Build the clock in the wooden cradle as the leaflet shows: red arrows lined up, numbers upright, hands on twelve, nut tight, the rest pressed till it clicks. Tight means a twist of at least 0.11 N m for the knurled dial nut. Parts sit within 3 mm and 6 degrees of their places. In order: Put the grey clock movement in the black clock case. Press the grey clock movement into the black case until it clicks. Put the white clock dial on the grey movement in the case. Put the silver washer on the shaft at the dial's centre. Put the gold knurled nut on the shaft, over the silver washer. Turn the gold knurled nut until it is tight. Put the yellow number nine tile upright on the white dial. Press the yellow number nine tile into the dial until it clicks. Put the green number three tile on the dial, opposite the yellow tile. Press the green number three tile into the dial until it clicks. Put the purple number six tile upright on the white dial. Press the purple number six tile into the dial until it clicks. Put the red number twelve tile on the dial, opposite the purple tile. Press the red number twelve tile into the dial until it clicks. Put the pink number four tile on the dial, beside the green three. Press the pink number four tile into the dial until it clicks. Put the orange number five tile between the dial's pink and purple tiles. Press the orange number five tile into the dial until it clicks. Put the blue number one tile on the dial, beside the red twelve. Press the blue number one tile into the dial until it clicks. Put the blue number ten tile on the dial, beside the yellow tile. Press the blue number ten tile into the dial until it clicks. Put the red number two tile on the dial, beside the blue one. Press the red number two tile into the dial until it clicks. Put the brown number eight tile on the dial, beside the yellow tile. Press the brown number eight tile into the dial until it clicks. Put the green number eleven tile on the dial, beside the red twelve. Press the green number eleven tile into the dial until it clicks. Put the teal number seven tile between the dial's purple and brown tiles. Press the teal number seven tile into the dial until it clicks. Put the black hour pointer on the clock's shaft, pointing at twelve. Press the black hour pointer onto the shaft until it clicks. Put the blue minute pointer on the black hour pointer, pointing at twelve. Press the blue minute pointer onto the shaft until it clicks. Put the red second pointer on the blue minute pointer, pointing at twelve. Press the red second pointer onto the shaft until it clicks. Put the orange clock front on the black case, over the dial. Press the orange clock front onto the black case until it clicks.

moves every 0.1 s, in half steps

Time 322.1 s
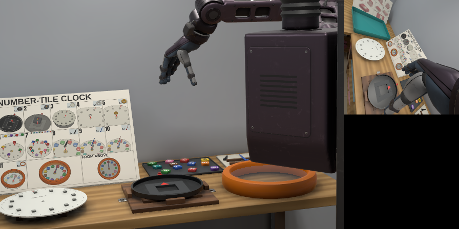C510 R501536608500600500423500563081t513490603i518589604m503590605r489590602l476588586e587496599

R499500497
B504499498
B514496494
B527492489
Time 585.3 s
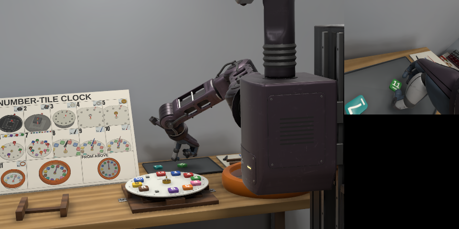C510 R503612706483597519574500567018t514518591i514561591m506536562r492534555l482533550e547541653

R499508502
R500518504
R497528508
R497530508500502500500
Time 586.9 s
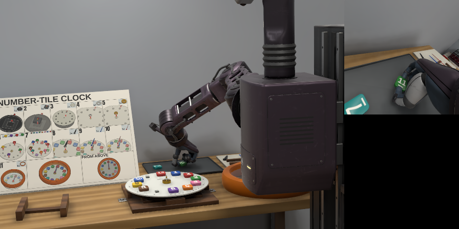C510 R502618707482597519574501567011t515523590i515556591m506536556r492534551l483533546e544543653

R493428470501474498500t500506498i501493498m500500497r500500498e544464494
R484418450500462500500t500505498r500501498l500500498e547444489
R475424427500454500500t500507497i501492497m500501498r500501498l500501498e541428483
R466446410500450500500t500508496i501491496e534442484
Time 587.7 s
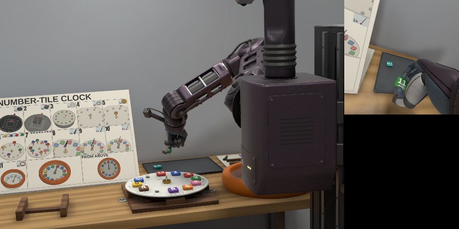C510 R490599673475597506519499598011t515523590i516556591m506538553r492535547l482535543e557526649

R447502393497454501500t501514494i502486493
R444510401500454500500
R447524412500456500500t501512495i500488494
R455532432497464501500t501511496i501489495
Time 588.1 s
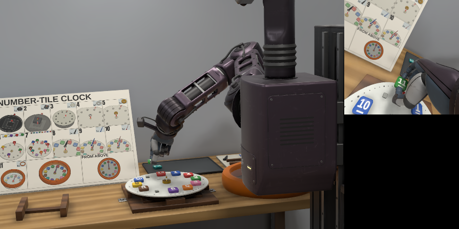C510 R479602654474597498488499599011t515522591i514556591m506538553r491536547l482535543e551529650

R471528456497474501500t501506498i501493498l500500499
R486518477500486500500
Ri501493497
hold
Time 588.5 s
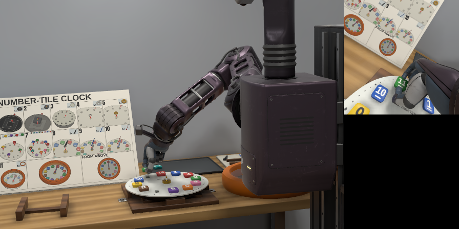C510 R476606650475597495479500598012t515522591i514556592m506538553r491536547l481535542e548532651

hold
hold
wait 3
R500512500500498500500
R502526501500496500500
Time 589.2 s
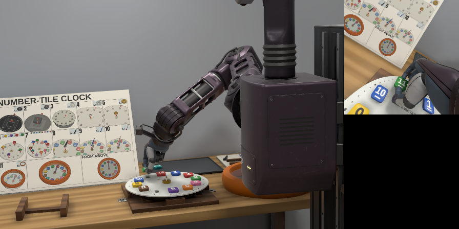C510 R476606650475597495479500598012t515522591i514555592m506538553r491536547l481535542e548532651

R503526499
R501518498
hold
R499504497
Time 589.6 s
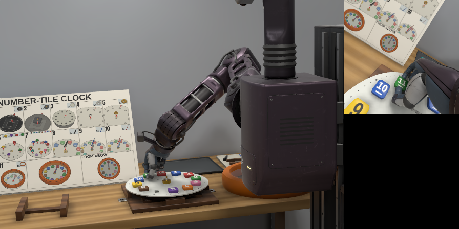C510 R477610650475597494478500597012t515522591i514555592m506538553r491536547l481535542e546533652

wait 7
R499502497t500503499i501497499
Rt501500500i500499500
Rt500498500i500502500
Rt499495501i499504500
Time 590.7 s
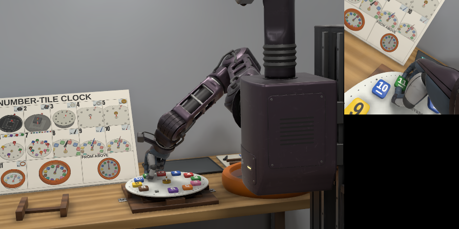C510 R477611650475597494477500597012t516522591i514556592m506538553r491536547l481535542e546533652

hold
Rt499497500
Rt500497500i500502500
Ri500501500
R499492497500498500500t500498500e506504499
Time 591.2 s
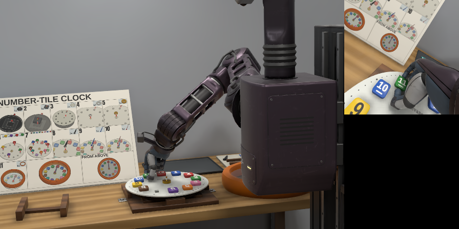C510 R477611650475597494477500597019t515517590i514560591m506538553r491536547l481535542e546533652

R499478497
R497472505t499500500i500501500m500499502r500500501l500500501
R495482516t499501500m500499506r500498505l500499502
R492496524m500499507r500499504l501498505
